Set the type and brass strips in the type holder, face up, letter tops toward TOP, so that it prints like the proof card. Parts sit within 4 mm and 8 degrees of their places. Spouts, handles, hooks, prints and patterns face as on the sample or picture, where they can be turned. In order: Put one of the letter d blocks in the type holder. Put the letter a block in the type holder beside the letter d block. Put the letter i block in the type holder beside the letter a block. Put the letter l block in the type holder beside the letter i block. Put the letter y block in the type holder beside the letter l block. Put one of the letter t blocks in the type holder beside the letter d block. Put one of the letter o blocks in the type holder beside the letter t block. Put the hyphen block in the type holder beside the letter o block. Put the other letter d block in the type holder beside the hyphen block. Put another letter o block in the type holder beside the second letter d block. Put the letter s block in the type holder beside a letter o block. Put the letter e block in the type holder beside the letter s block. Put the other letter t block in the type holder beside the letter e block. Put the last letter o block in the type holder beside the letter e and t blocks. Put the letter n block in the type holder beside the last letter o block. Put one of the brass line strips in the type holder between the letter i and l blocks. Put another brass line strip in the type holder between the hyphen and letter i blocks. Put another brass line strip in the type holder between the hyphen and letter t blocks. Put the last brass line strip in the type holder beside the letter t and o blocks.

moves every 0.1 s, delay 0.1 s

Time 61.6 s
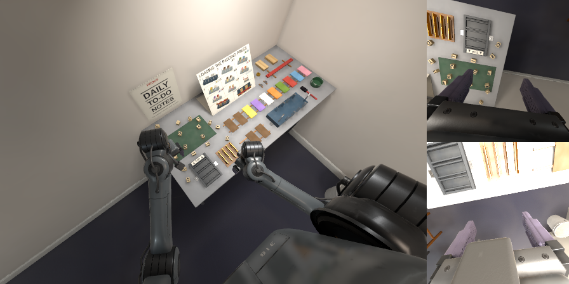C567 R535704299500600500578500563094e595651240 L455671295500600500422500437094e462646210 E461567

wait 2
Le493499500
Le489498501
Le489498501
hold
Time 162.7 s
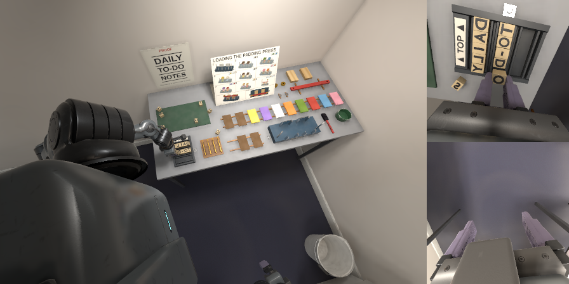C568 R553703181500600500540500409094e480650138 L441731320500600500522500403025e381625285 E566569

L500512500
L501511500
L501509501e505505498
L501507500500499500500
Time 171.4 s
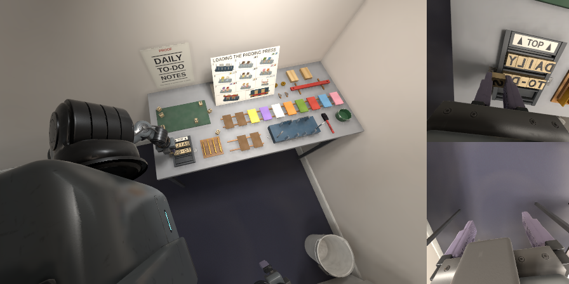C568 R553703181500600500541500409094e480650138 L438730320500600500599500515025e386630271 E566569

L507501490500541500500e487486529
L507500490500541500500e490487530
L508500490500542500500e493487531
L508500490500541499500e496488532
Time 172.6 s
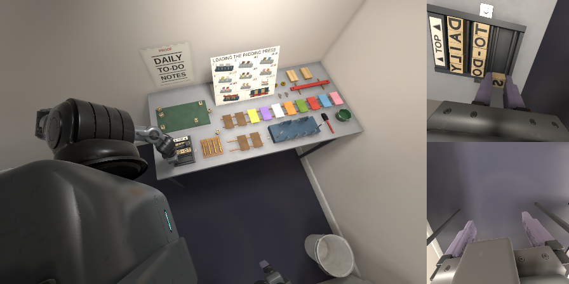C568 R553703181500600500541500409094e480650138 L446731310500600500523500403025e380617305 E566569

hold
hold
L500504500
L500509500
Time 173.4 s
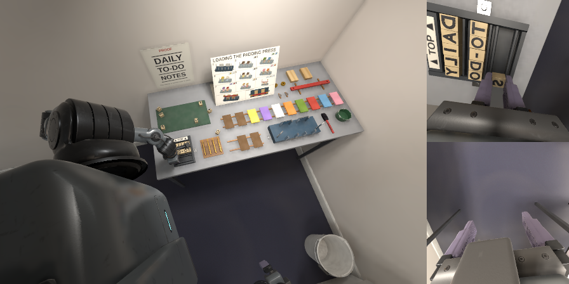C568 R553703181500600500540500409094e480650138 L446735309500600500523500403025e382619305 E566569

L500505500
L500503500
hold
hold
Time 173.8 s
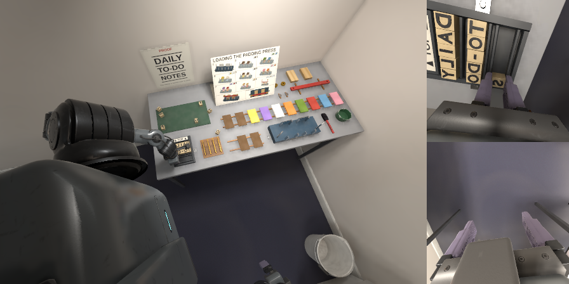C568 R553703181500600500541500409094e480650138 L446738310500600500523500403025e383620305 E566569

hold
L499500500500500500510
L500500500500500500507
L500500500
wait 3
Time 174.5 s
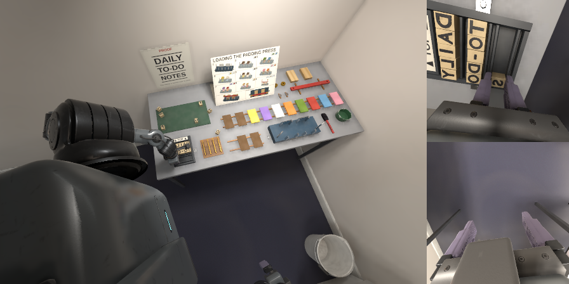C568 R553703181500600500540500409094e480650138 L446738310500600500523500403032e383620305 E566569

L500496500
L500489500e495495498
L498486503500497500514
L496489509500493500500
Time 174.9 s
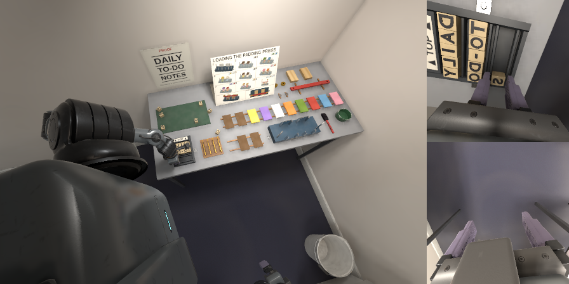C568 R553703181500600500540500409094e480650138 L446735310500600500523500403032e382619305 E566569

L492493520500486500500
L487497534500476500500
L481500545500467500500e500504490
L477501553500461500500e503509490
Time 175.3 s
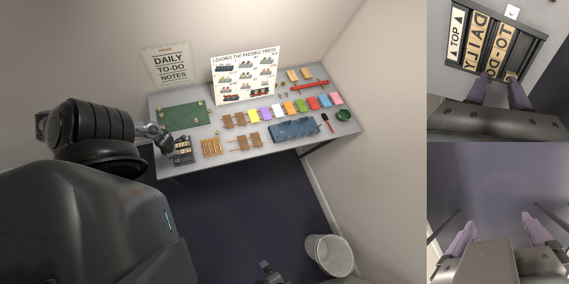C568 R553703181500600500541500409094e480650138 L442732319500600500544500410046e380617304 E566569

L476501557500459500500e507512496
L476500559500458500500e511514502
L476500559500457501500e515514508
L476500559500457501500e519514513
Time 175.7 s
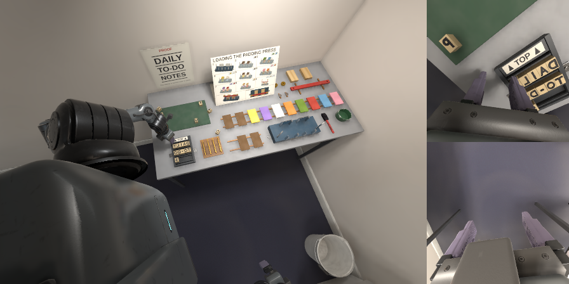C568 R553703181500600500540500409094e480650138 L432732343501600500588499452046e383622302 E566569

L476500559501458501500e522514519
L475501558501458501500e524512524
L477501555500460500500e526509529
L480501549500465500500e526504531
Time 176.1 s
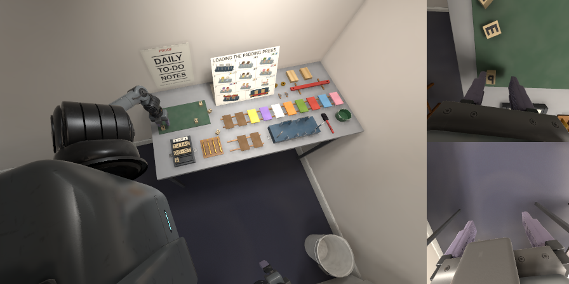C568 R553703181500600500540500409094e480650138 L421733369500600500599500516046e392628310 E566569

L484501538501473501500e522501526
L489500525501482501500
L494500513500491501500
L497500505500497501500
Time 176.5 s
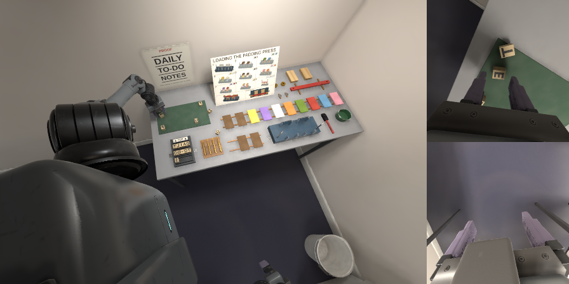C568 R553703181500600500541500409094e480650138 L414733386501600500583500556046e402629321 E566569

hold
hold
hold
L500506501501500500490
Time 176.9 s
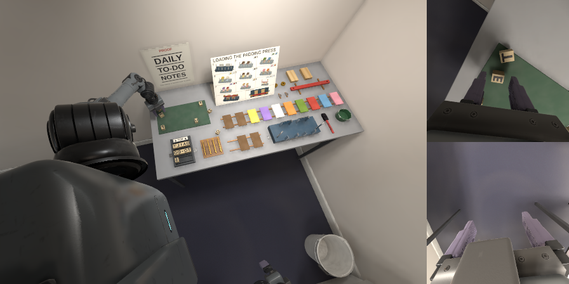C568 R553703181500600500540500409094e480650138 L413733387500600500581500558046e403629322 E566569

L499511502
L500511500500499500500
L500509501
L500507500
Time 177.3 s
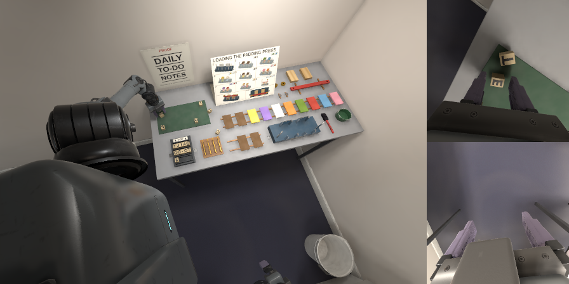C568 R553703181500600500540500409094e480650138 L413737388500600500581500559046e405630323 E566569

L500503501
L500501500
hold
L500500500500500500478
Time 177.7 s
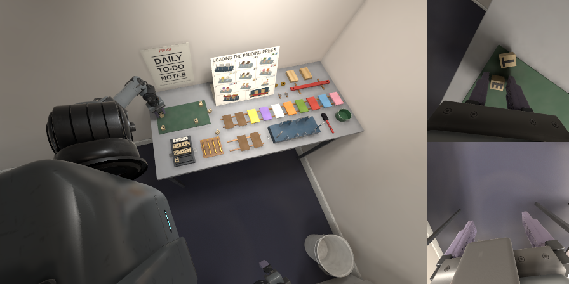C568 R553703181500600500541500409094e480650138 L413738388500600500581500559036e406630324 E566569

hold
hold
L500500500
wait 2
L500491500
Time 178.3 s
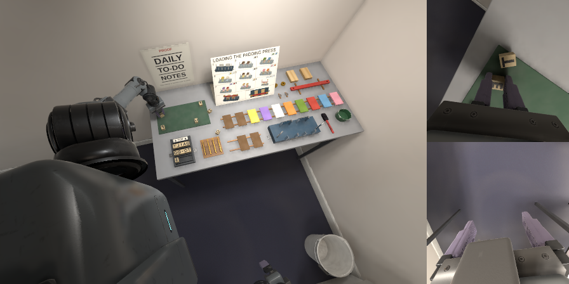C568 R553703181500600500540500409094e480650138 L413739388500600500581500559025e406630324 E566569

L500482499500501500500
L502481495500504500500
L507484487500509500500
L514491473499519499500e482501478
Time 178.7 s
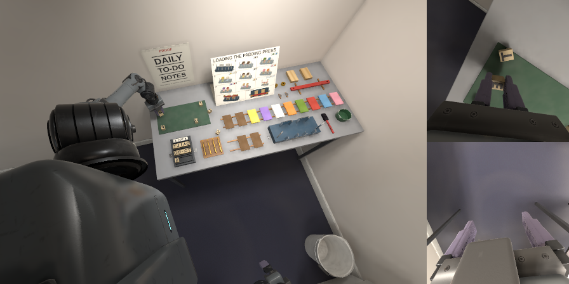C568 R553703181500600500541500409094e480650138 L414732386500600501583500555025e402629321 E566569

L519497461499528499500
L525500451500536500500
L529500444500541500500
L530500442499543500500e480492478
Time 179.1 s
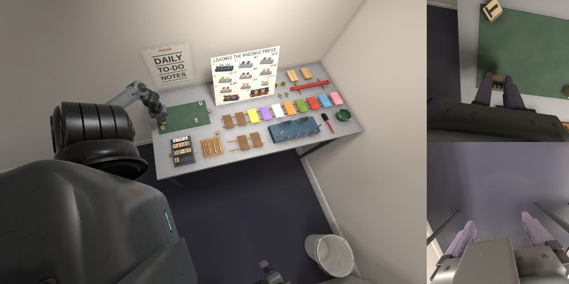C568 R553703181500600500540500409094e480650138 L423730368500600501599500512025e392628310 E566569

L530501442499543500500e484491483
L531501443499543499500e487490489
L531501443500543499500e489490495
L530501442500542500500e493491500
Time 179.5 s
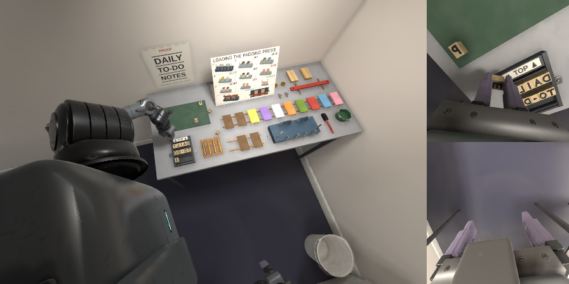C568 R553703181500600500541500409094e480650138 L437730342500600500585500448025e385624303 E566569

L529501443499542500500e497494505
L527501449499538499500e501497508
L523501457500532500500e503500509
L516501470500523500500e504501507
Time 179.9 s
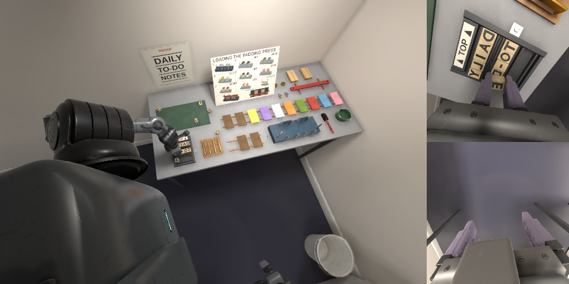C568 R553703181500600500540500409094e480650138 L449730318500600500541500409025e383621304 E566569

L510500482500514500500e503502504
L504500492500507500500
hold
hold
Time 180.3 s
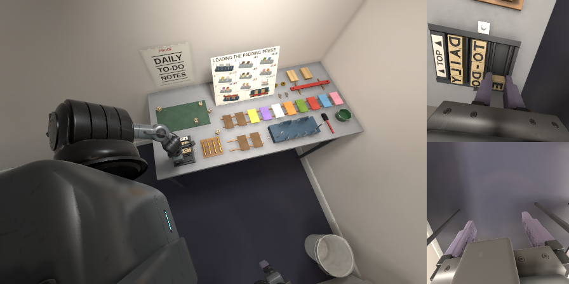C568 R553703181500600500540500409094e480650138 L452731311500600500522501402025e384622307 E566569

hold
L500500500
L500502500
L500507501499499499500
L499511501
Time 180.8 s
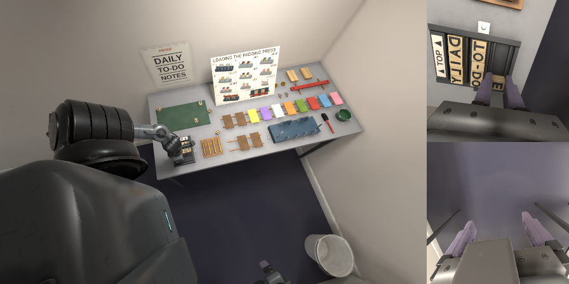C568 R553703181500600500541500409094e480650138 L452731311500600500522500403025e385622307 E566569

L499512500
L499510499
L499508500
L499506500
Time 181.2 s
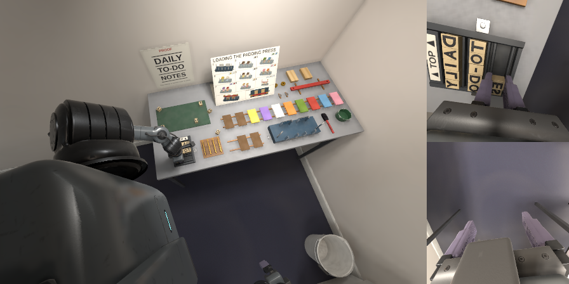C568 R553703181500600500540500409094e480650138 L452736311500600499523499403025e386623307 E566569

L500504500
L500502500
L500501500
hold
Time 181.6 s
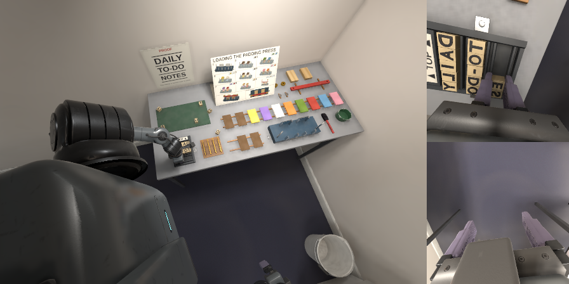C568 R553703181500600500541500409094e480650138 L452738311500600499523499403025e386624306 E566569

hold
L500500500500500500510
L500500500500500500507
hold
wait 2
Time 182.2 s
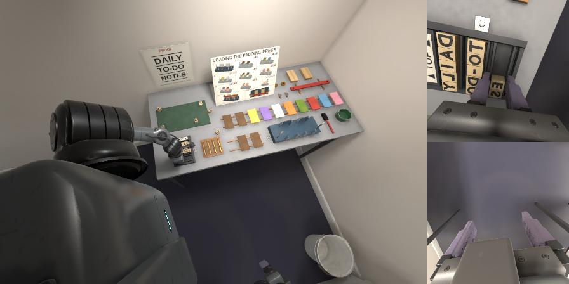C568 R553703181500600500540500409094e480650138 L452738311500600499523499403035e386624306 E566569

hold
L500496500
L500488500
L498485503500497500514e494493498
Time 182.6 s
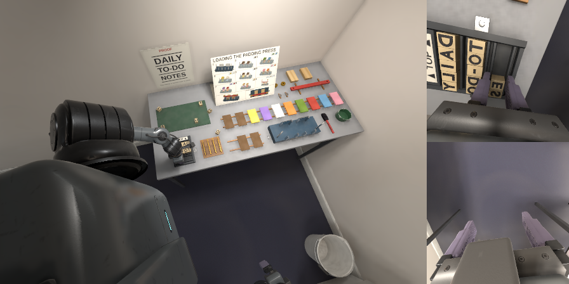C568 R553703181500600500540500409094e480650138 L452737311500600499523499403032e386624307 E566569

L495487509500493500500e493494495
L490492519500485500500e493495494
L484496532501476499500e493497491
L479499544501467499500e495500488
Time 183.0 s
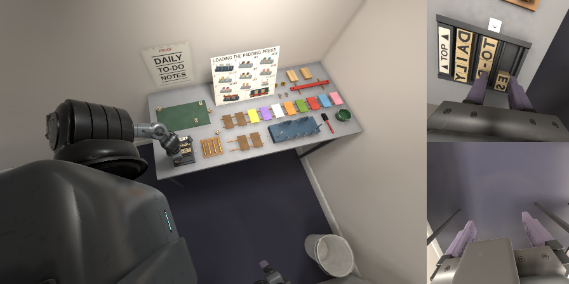C568 R553703181500600500541500409094e480650139 L449732316501600500535500406046e383621305 E566569

L474500551501461499500e498503489
L473500555501458499500e502507491
L472500557502457499500e506510494
L472500556502457499500e510512499
